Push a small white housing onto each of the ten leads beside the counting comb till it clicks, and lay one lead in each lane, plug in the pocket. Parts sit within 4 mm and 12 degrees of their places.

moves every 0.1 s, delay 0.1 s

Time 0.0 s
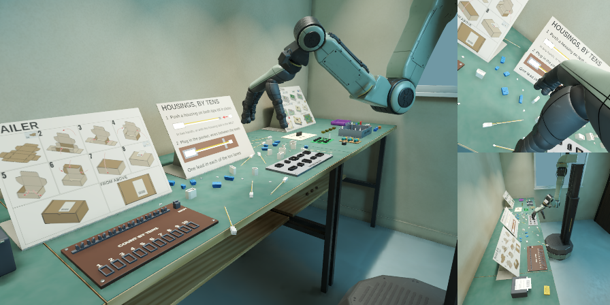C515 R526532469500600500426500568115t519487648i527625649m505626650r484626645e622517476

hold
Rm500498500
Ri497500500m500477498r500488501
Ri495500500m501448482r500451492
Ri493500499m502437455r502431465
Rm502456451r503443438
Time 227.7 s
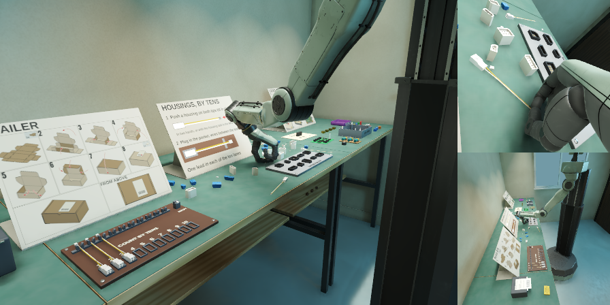C515 R539592551502600501600498509000t523550628i525564629m508553582r487548573e546521468

Rr500501497
Rm500500497r500501497
R499500500
R499488500m500501498r500501498
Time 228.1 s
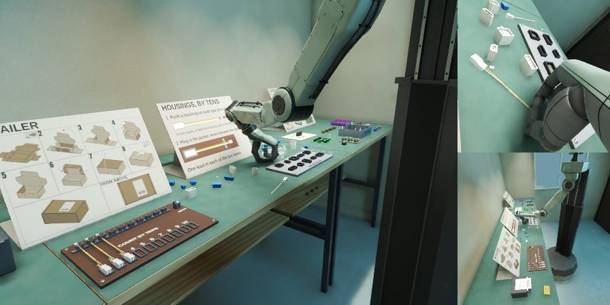C515 R539592551502600501600498509000t523550628i525564630m508553578r487549569e546521468

R499472500
R500457499
R500451497500498500500r500502499
R497461489499491500500
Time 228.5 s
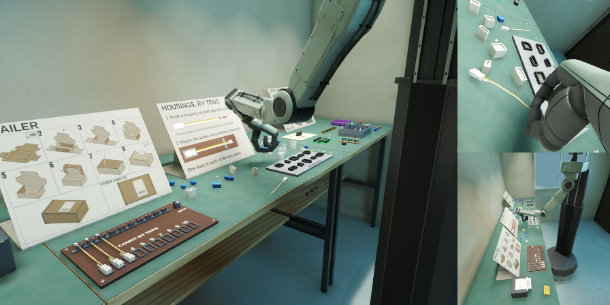C515 R538578551501600501600499510000t523550628i525564630m508554576r487550568e547522467

R494475479499484499500
R494484472500479498500
R492491467500474499500
R492497463500471499500
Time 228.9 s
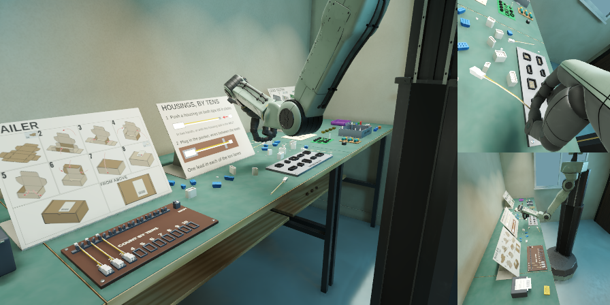C515 R536567542502600501593498536000t523550628i525564630m508554576r487552567e549528456

R491500461500469499500
R489501462500469499500
R487501464500469500500
R485501465500469500500
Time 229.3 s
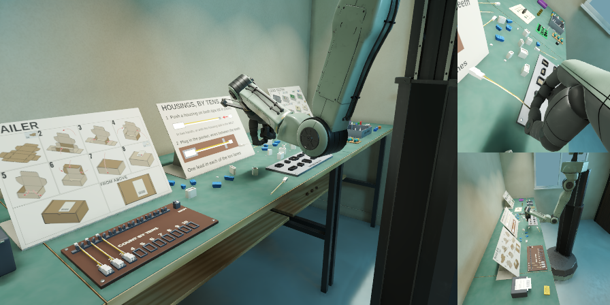C515 R530567525503600502567496574000t523550628i525564630m508554576r487552567e559537435

R484501467501469500500
R482500469501469500500
R481500469500469500500
R480501470500469501500
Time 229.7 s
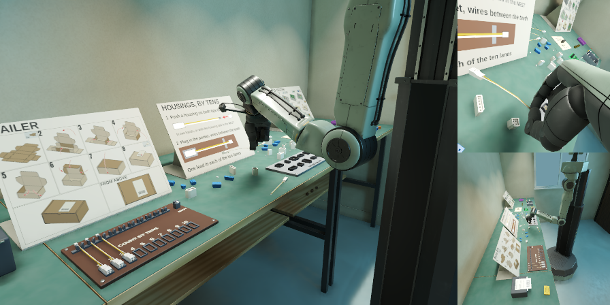C515 R522567511502600505526495597000t523550628i525564630m508554576r487552567e570541419

R480501470500469501500
R481500470500469501500
R481500469500469501500
R480500470500469501500
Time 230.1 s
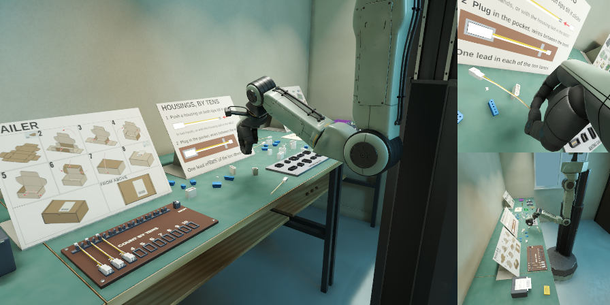C515 R513567499500600506479494598000t523550628i525564630m508554576r487552567e579541409

R480500470500469501500
R480500470500469502500
R481501470500469502500
R481500471500469502500
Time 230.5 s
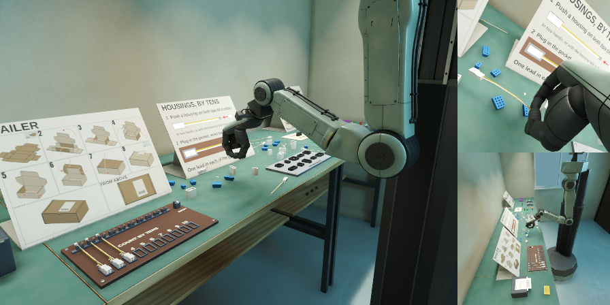C515 R504567485497600506436493577000t523550628i525564630m508554576r487552567e584540404

R481500471499469501500
R480501471499469501500
R480501470499469502500
R480500471499469502500
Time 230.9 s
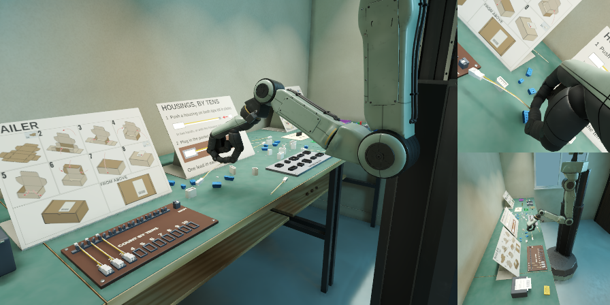C515 R495567473494600505408492539000t523550628i525564630m508554576r487552567e584540403

R479500471499469501500
R478500472499469501500
R476500474498469501500
R474500476498469501500
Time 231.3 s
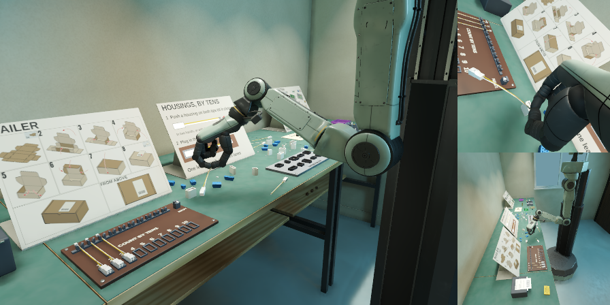C515 R485567460491600501401491493000t523550628i525564630m508554576r487552567e579541409

R472500478498469501500
R470500479499469501500
R470500479499469501500
R471504480498470500500
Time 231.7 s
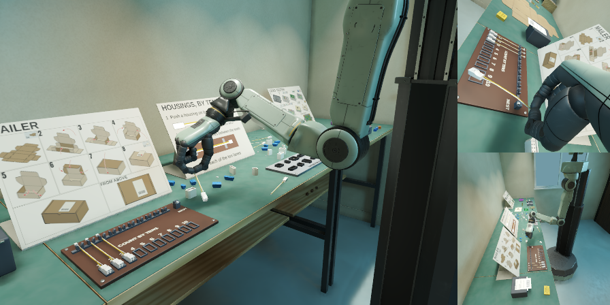C515 R472567450491600497415490449000t523550628i525564630m508554576r487552567e567540420

R474514483498474500500
R480522487499480501500
R490524494499490501500
R498519498
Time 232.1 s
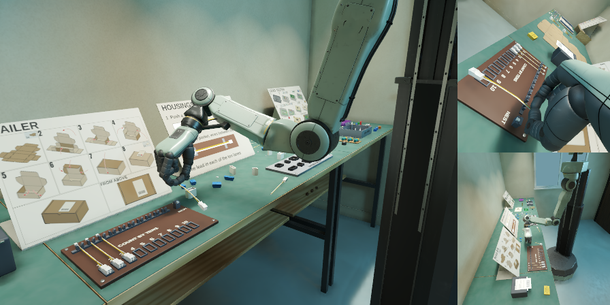C515 R462573444492599493436490424000t523550628i525564630m508554576r487552567e552537429

R501510500
R500503500500500500500
hold
hold
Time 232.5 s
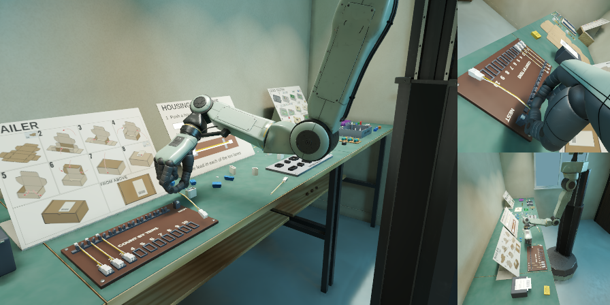C515 R462578444492599492438489422000t523550628i525564630m508554576r487552567e552537429

R504504497499497500500
R509509493499494500500
R510513491499493499500
R509514491498493499500
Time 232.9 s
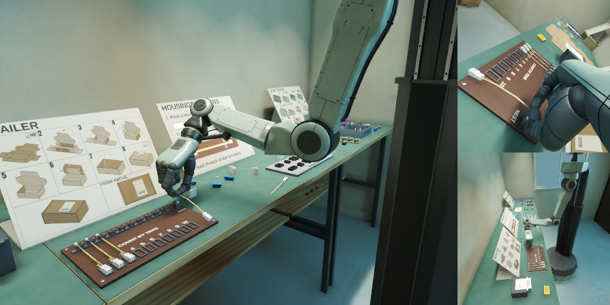C515 R464581442493599490443488419000t523550628i525564630m508554576r487552567e553537428

R506513495498495499500
R502510498
R499505501
R498501502
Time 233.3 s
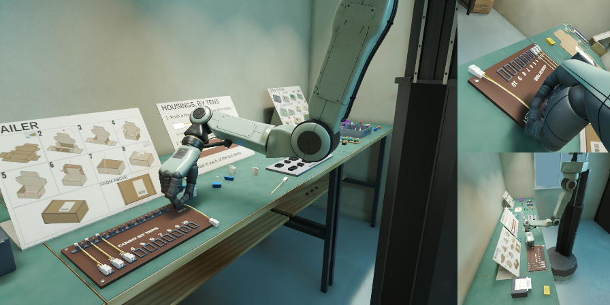C515 R466586440495599488448487416000t523550628i525564630m508554576r487552567e553538428

R498499502
R498500501
R498500501
R498500502
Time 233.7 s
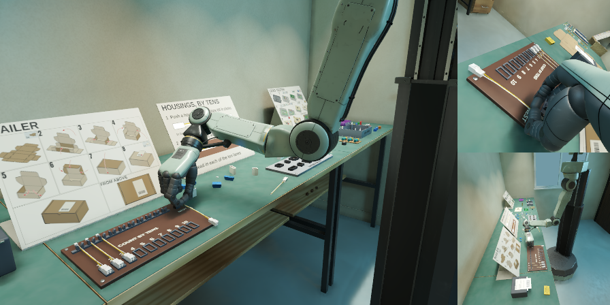C515 R465586440495599488447487416000t523550628i525564630m508554576r487552567e552537429

R499500501t500509495i501491495
Rt500506497i501494497m500500501r500499501
Rt500503498i501497498m500499502r500499503
Rm500499504r500498504
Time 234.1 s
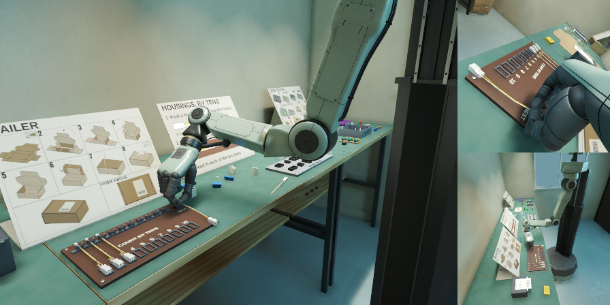C515 R465586441495599488447487416000t522550628i525564630m508554577r487551568e551537429

hold
Rt500502499i500497499m500499504r500499503
Rr500499503
Rm500500503
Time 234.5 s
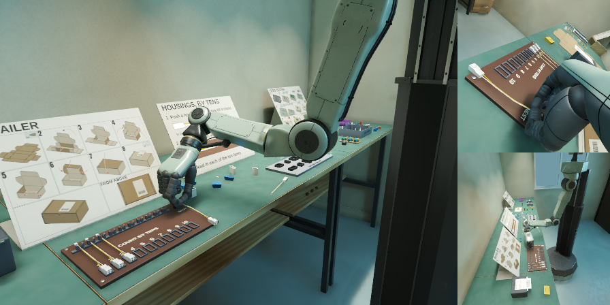C515 R465586441495599488447487416000t522549628i525564630m508552581r487550572e551537429

R501500499
R502500498
R503499498
R503497498
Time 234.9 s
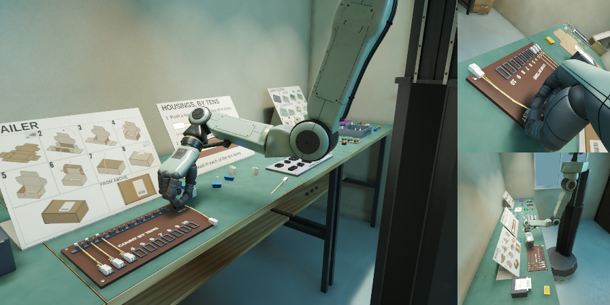C515 R465586440495599488447487416000t522549628i525563630m508553583r487549574e552537429

R502492499
R500487500
R495487504501503500500
R490488508502507501500
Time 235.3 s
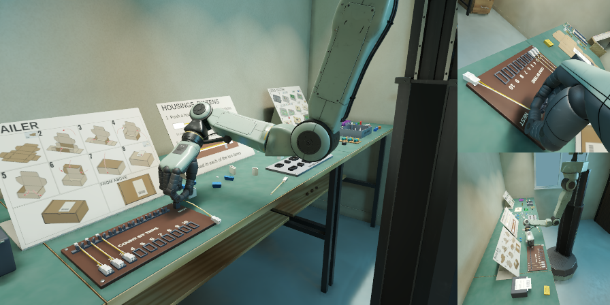C515 R466582440494599488447487416000t522549628i525563630m508553583r487549574e552537428

R490491509502508501500
R491493508501507501500
R494496505501504500500
hold
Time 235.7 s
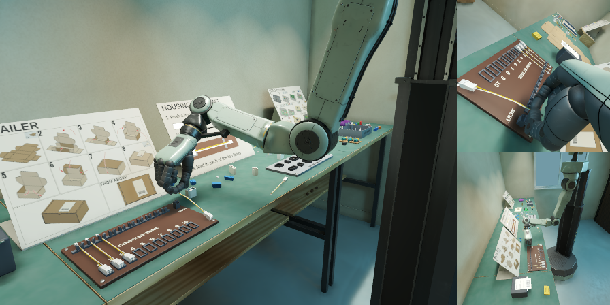C515 R462578444492599491438488422000t522549628i525563630m508553583r487549574e552537429

hold
hold
R504503497499501500500
R508507493498502499500
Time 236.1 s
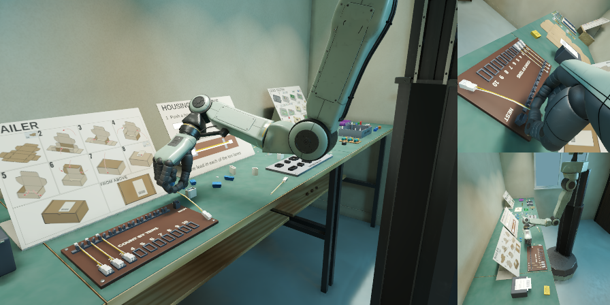C515 R461578444493599492438489422000t522549628i525563630m508553583r487549574e551537429

R509509492497502498500
R509510493498502498500
R506512496
R503512498499501500500
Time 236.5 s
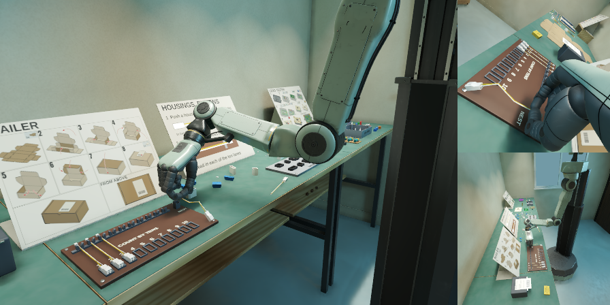C515 R465582441495599489435488425000t522549628i525563630m508553583r487549574e555538427

R501508499
R501503499
hold
hold
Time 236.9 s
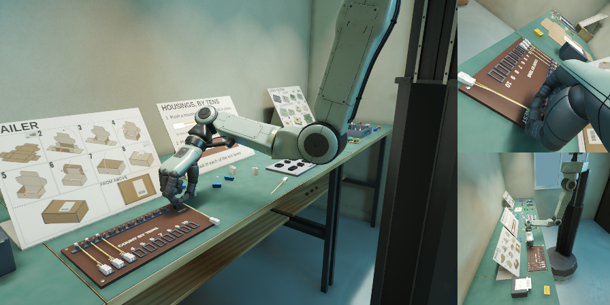C515 R466585440495599488435487425000t522549628i525563630m508553583r487549574e556539426

hold
hold
R499501501501501499500
R499503501501503499500
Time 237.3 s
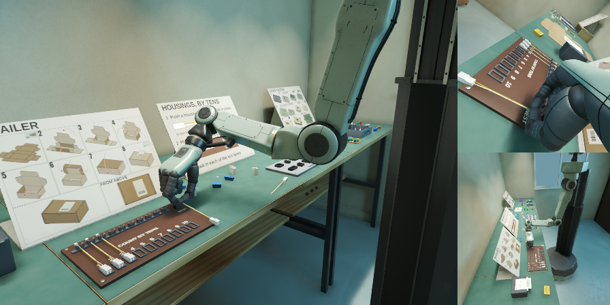C515 R466585440495599488434488425000t522549628i525563630m508553583r487549574e556539426

R499503501500502499500
R499502501
R498501501
R498500501
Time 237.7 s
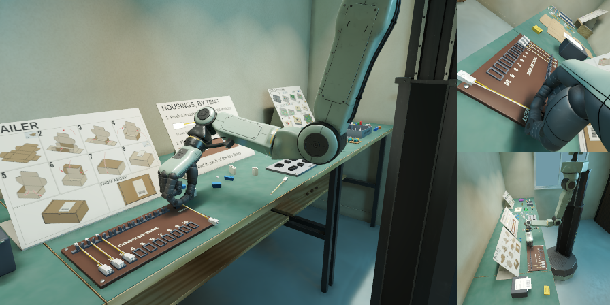C515 R465586441496599489433489427000t522549628i525563630m508553583r487549574e556538426

R499500501
hold
hold
hold
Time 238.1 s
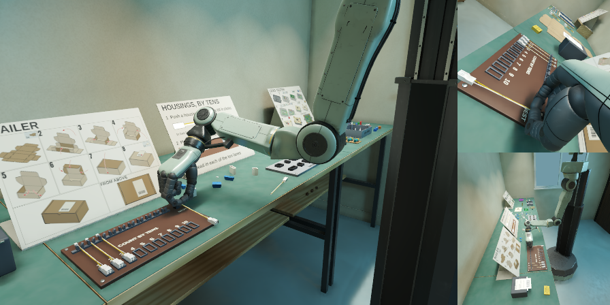C515 R465586441496599489433489427000t522549628i525563630m508553583r487549574e556538426

hold
hold
Rr500500501
Rt500501499i500499499
Rt500499500i500501500r500500499
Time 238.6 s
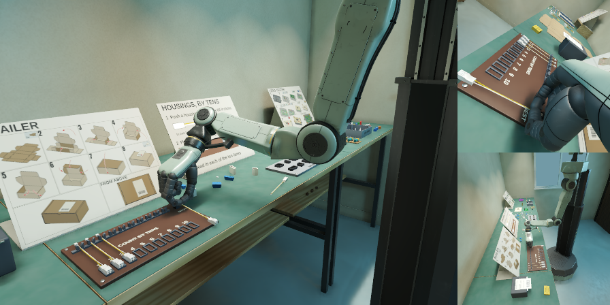C515 R465586441496599489433489427000t522549628i525563630m508553583r487549574e556538426

Rr500500499
Rt500499500i500501500
Rt500498500i500501500
Rt500495500i499505500m500500502r500500503
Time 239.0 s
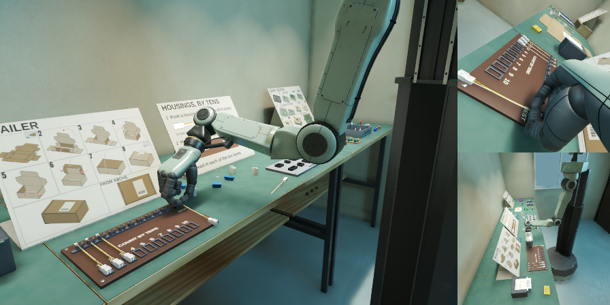C515 R465586441496599489433489427000t522548628i525564630m508553584r487549574e556538426

Rm500499504r500499504
Rr500500504
Ri500501501m500500503r500500503
Rm500501502r500500502
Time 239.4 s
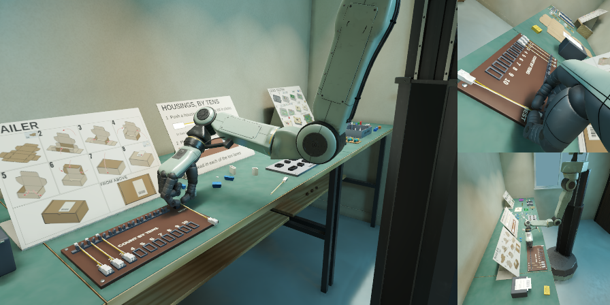C515 R465586441496599489433489427000t522544628i524569630m508552587r487549578e556538426

hold
hold
R500500499503495503500
R501499499508487508500
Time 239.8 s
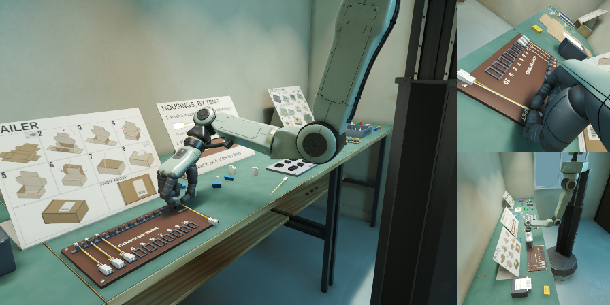C515 R465586441496599489433489427000t522543628i525569631m508553589r487548579e556538426

R501499499507487508500
R500499499503493504500
hold
hold
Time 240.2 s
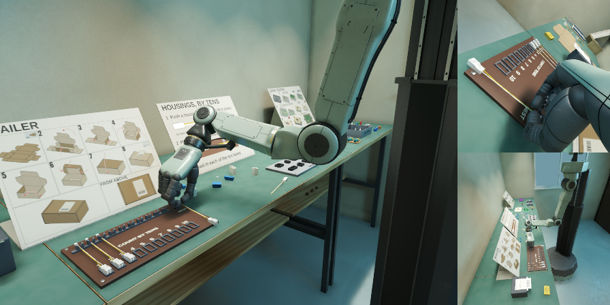C515 R465586441488599496446490416000t522543628i525569631m508553589r487548579e556539426

hold
hold
hold
hold
Rt500503501i500496500
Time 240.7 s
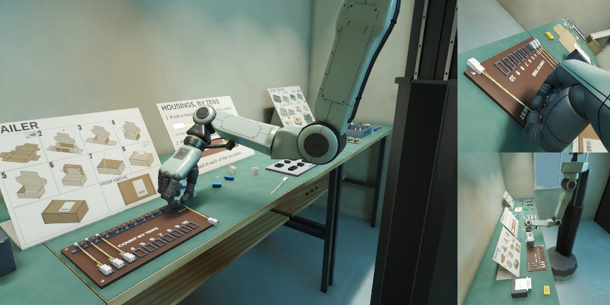C515 R464586441488599496446490416000t522543628i525569631m508553589r487548579e556538426

Rt500504501i500495500
Rt500504500i501495499
Rt500504500i501496500
Rt500502499i500498499
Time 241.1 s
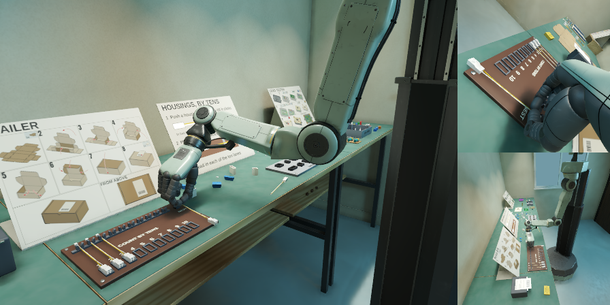C515 R464586441488599496446490417000t522547629i525564631m508553589r487548579e556538426

Rt501506497i501494497m500500497r500500498
Rt501504497i501495497m500500496r500500496
Rm500500496
Rt501505498m500500496r500500496
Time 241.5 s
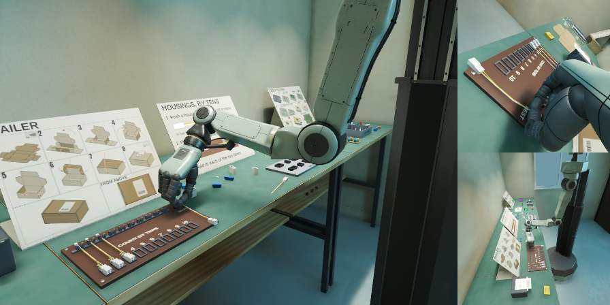C515 R464586441488599496446490417000t523548628i525563630m508553586r487548576e556538426

Ri501495497m500500496r500501497
Rt501506497i501494497
Rm500500498r500501498
Rt501507496i501493496
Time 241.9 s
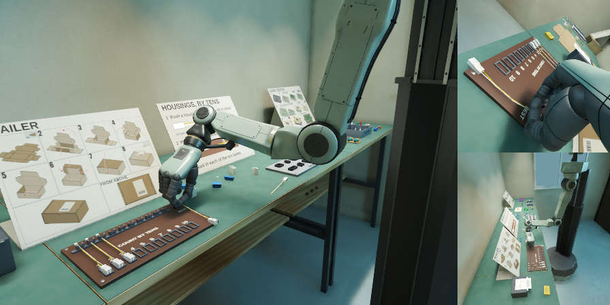C515 R464586441488599496446490417000t523549629i526563631m508553581r487549573e556538426

hold
Rt501508495i501492495m500500498r500501498
R500500500499501498500
R499500500496504493500t501509495i502491495m500500498
R499500501494506490500
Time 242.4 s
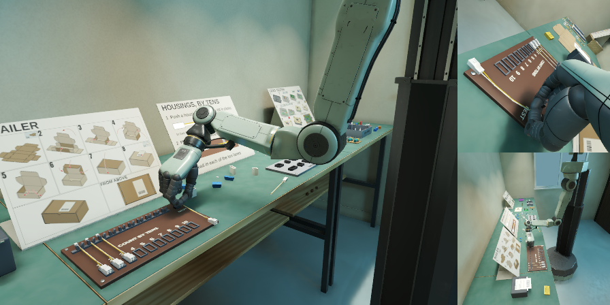C515 R465586441489599495445490417000t522549629i525563631m508553579r487551570e556538426

R499500501493507489500t501511494i502490494m500501498r500501499
R498499501494506491500
hold
Ri502489493m500500499r500500498
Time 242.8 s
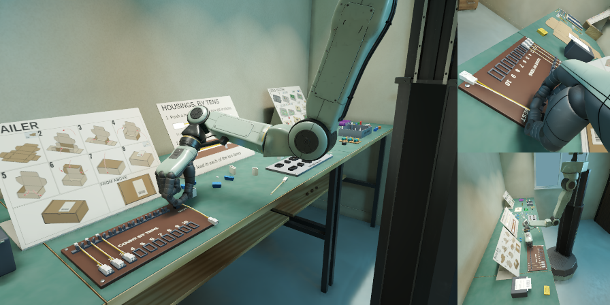C515 R465586441503599486436491423000t522549629i526562631m508554577r487551569e551537429

R501500500500500500500
hold
R500500500
hold
